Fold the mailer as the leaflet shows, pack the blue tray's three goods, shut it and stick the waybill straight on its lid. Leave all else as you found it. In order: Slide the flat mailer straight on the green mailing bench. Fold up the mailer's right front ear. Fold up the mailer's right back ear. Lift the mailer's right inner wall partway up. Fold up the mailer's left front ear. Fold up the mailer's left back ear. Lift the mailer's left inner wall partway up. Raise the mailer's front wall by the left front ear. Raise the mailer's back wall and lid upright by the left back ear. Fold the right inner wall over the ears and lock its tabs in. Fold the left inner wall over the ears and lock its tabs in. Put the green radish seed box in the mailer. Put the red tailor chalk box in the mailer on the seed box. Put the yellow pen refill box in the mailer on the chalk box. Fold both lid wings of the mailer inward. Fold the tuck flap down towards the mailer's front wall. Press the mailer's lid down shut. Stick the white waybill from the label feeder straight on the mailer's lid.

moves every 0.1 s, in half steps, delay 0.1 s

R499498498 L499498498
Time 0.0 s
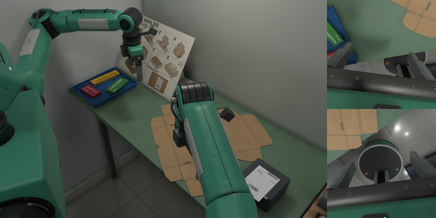C540 R510658373500600499534499406110e518614280 L465659489501600500535500406110e377618517

B502495504
B506483513
R501500494 B512468523
B515458530
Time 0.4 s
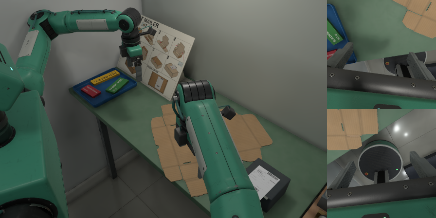C540 R512657373500600499537499407110e521614280 L464660488501600500537499407110e377618515

B516455532
B515460529
B510474520
L493500505 B504489510
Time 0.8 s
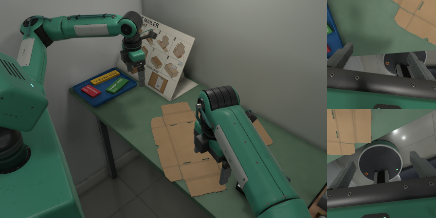C540 R524658368499600499545500411110e540614278 L466659479500600501545500411110e375618499

B501494512
B501489525
B502481542
B503474556
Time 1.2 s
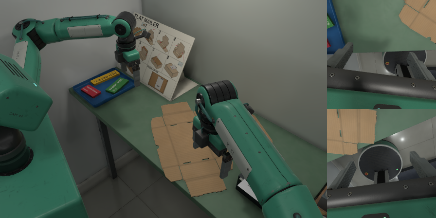C540 R523657373500600499550499413110e546614282 L458660480501600500551500414110e370618493

B504469564
B505467567
B505469565
B504473560
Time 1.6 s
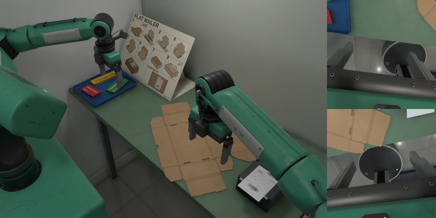C540 R523658384500600499566499424110e561614298 L439659477500600500566500425110e350618475

B503478548
B502485533
B501493516
hold
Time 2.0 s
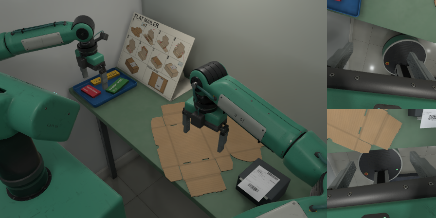C540 R520658392500600499575499433110e570614314 L426659474500600500575500434110e336618458

hold
hold
hold
hold
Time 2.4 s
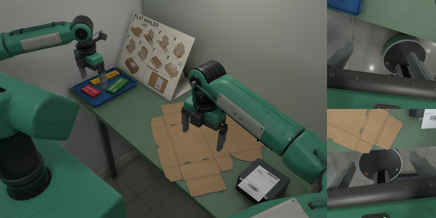C540 R520658393500600499575499434110e571614315 L425659474500600500575500434110e335618457

R500498497500500500460 L520502498500504500460
R500498497500500500460 L542506500499510498460
R500500497500500500460 L571510503499514498460
R500500497500500500460 L591514504497518500468
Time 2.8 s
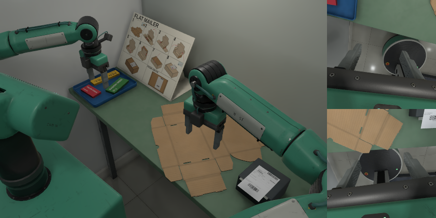C540 R520658392500600499575499434076e571614315 L431661474501600500572499431067e339617459

R500500497500500500477 L607518505497522500500
L611518504498524497500e607474526
L613518503498526497500
L611516504498526497500
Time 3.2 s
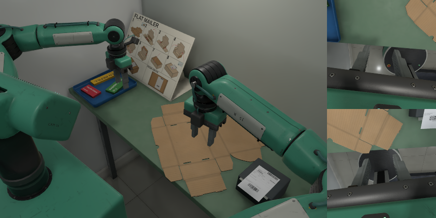C540 R520658392500600499575499434046e571614315 L454665476501600497559497420046e359611465

L614520504498524497500
R499500498 L615520506498524497500
R494514499501506502500 L612518506498524497500e616504500
R487534499503516500500 L612518506498524497500
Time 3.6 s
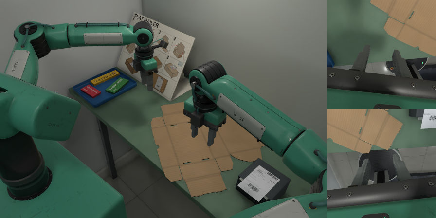C540 R520658393500600499574499433046e571614315 L479669478501600495543495410046e383611468

R478558501504524502500 L611522507498524497500
R472572503505530504500 L607528505498522497500
R469582505505536504500 L601538507498518497500
R469584505507536503500 L591546506499514498500e605538474
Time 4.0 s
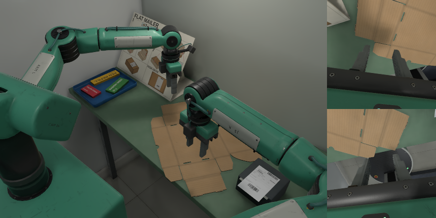C540 R515672393499600502560502420046e571619317 L502675480501600492527492404046e408615466

R468584503507536503500 L578560506500510497500e595542474
R468584503505536504500 L568570503500506497500e582550473
R469582505504536502500 L554578503e570556474
R471580504504532502500 L545580505e565556473
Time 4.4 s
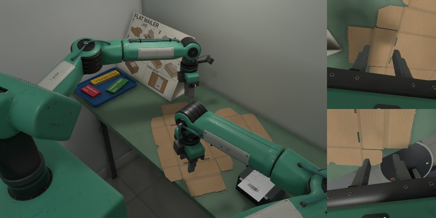C540 R509691394498600506536506407046e572628321 L519688481501600491521491403046e427623461

R478570504504524502500 L532574504
R486560500503516500500 L522564499
R492544499 L509548499
R497530500e501512502 L502534499
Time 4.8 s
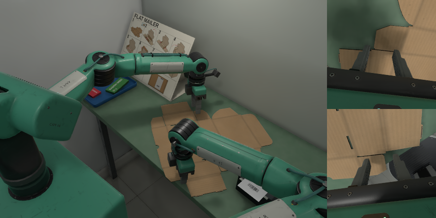C540 R505705395499600508520508402046e571636325 L526704482501600491521491403046e437634457

R500522500 L497524500
R499516498 L497518500
R499514498 L497516500
hold
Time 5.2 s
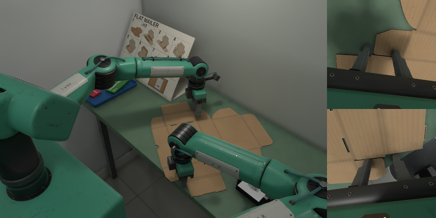C540 R505708395499600509521509403045e571638325 L526707482502600493521493402046e438637456

hold
R499508506 L494508499
R500502510 L491502501
R505502511503498500500 L483502500
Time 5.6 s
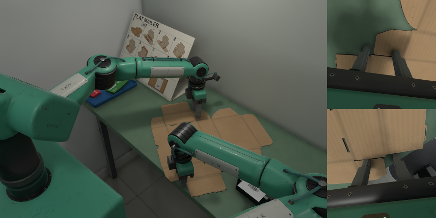C540 R505709395499600507521507402047e570638326 L526707482502600493521493402046e439637456

R510502510504494502500 L474502499497494500500
R517502503504488499500 L464502498498486501500
R519502496504482499500 L460500499498482501500e465488520
R523502491503478500500 L454500498498480501500
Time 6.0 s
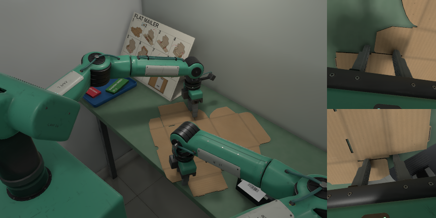C540 R507709396498600508526508404046e571638325 L521707482503600493526492404046e433636459

R525502490502476499500 L449500497498476501500
R524502493502476499500 L449500497498476501500
R524502495502476499500 L449500497498476501500
R523502501502476499500 L450500499498476501500
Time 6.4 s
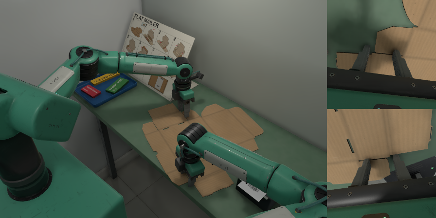C540 R511709395496600508541509409046e572638320 L511707482504600493542492410046e422632465

R523502508502478499500 L454500501498478501500
R522502514502478499500 L457500506498480501500
R520502518502480499500 L460500509500482503500e469490508
R515502521502480499500 L461500511500482503500
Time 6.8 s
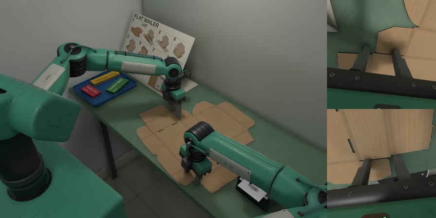C540 R515709396495600507555509417046e573638318 L502707483505600493555491417046e412631468

R512502523502482499500 L465500513500484500500
R510502525502486499500 L470498514500486500500
R506500523503488500500 L474498511500490500500
R504500516503492500500 L481498508500492500500
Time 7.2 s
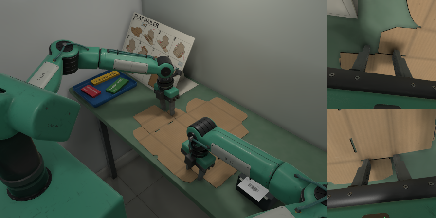C540 R517709400495600506564508423046e572638321 L495707485506600494565492424046e405629470

R503502510503494500500 L490496503
L498484497
L505470487501500502500
R495502496 L506468454502500503500e511474495
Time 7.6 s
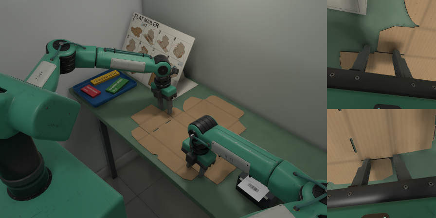C540 R518709402494600506566509426046e572638322 L493705486506600494567492426046e402628470

R491502491 L503472419503500505500e510466493
R486502488 L502474403506500505500
R488502487 L502476403506500505500
R487502485 L502486407506500505500
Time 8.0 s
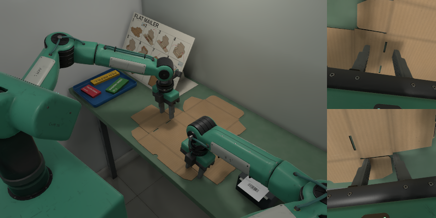C540 R517709401494600507567509426046e572638322 L494700469503600498567497426046e403621469

R487502485e498498501 L503498414503500505500
L500524446
L499542478e519518499
L499542496500500500500
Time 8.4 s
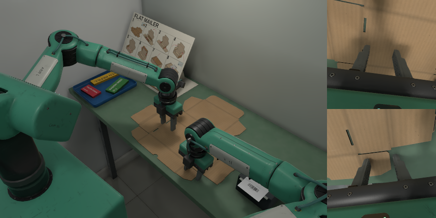C540 R515709400494600507567509426046e572637321 L495702455500600500567500426046e408619467

L499528498
L499522498
L499520498
L499518498
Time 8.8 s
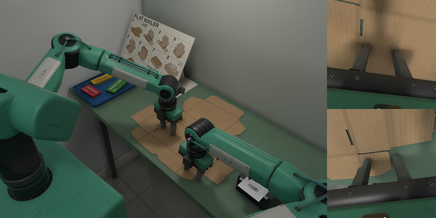C540 R515709399494600507567509426046e572637321 L495708455500600501567501426046e409621468

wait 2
R497502500 L499522498
R494502499 L499524498
R491502501 L499526498
R489500505
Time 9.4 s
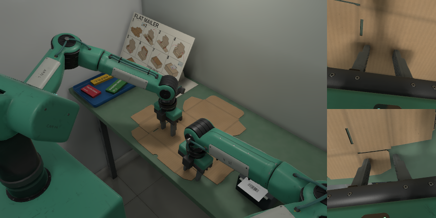C540 R515709399494600507567509426046e572638321 L495708455500600501567501426046e409622468

R492494506
R496484505
R498476504500500500500
R495474506
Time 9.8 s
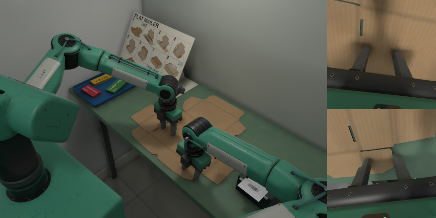C540 R513707400494600507567509426046e572637323 L495708455500600501567501426046e410622468

R491472509
R488466514
R481464521
R474466529
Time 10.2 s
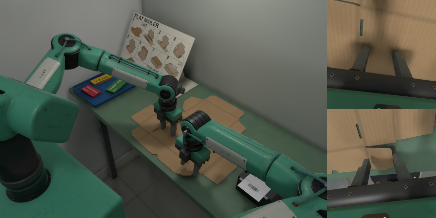C540 R512702401495600506567508426047e571634324 L495708455500600501567501426046e410622468

R465476540505500504500
R456490549507500507500
R452512554514500512496
R452536554516500516500e488532528
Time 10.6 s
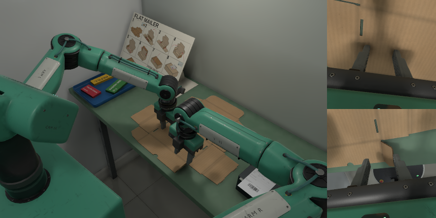C540 R506694408494600508566510426047e568631332 L495708455500600501567501426046e410622468

R463556544517498517500e497546512
R475570530515498514505
R487564517510500510500
R489530513
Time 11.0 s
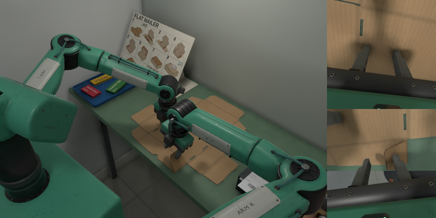C540 R498701417484597517566523428047e566638336 L495708455500600501567501426046e410622467

R493514507
R498500501
R509482496499500498500
R524466493497500495500
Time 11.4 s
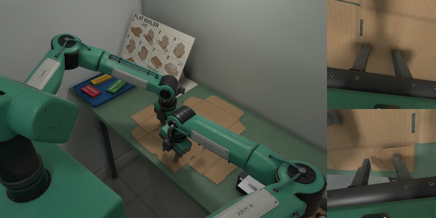C540 R496705419483597519565526428046e565641337 L495708455500600501567501426046e410622467

R549462492493500493500
R573468492491500491500
R589480498491500491500
R596490507491500491500
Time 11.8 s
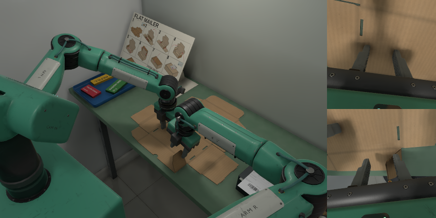C540 R506698417487598514566519427047e567636333 L495708455500600501567501426046e410622468

R596500520493500493500
R594508528495500496500
R594514531496500498500e500506503
R595516533498502497500e497506507
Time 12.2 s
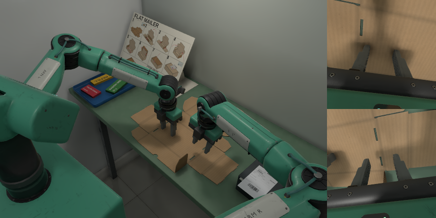C540 R527698421492599509567512427047e569635330 L495708455500600501567501426046e409622468

R590516534499502496500e495506511
R579522527498500497500
R553532519
R521540509
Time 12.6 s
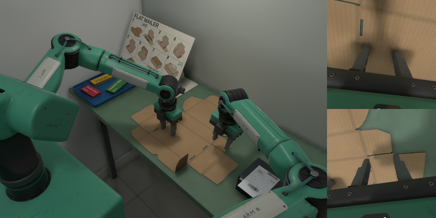C540 R546702427493600507567510426047e568636332 L495708455500600501567501426046e410622468

R505534504500500497500
R500524500
hold
R500504500
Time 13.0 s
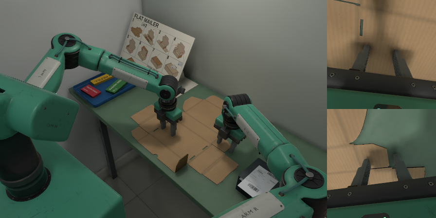C540 R549709428494600507567509426047e567640333 L495708455500600501567501426046e410622468

hold
hold
R496500505
R493498510
R489498513
